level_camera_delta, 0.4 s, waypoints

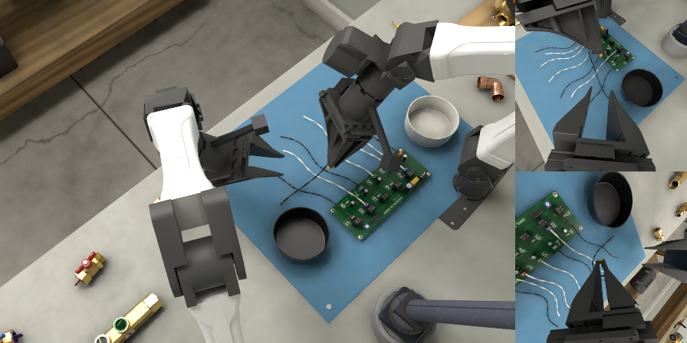R 121 841 437, -46 86 -21, -82 -50 -29, 7. L 20 828 425, 75 66 6, -8 18 -98, 30. Camera 945, -1 90 45, 100 2 0

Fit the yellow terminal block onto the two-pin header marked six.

R555529488508470458493 L497494475514516509500
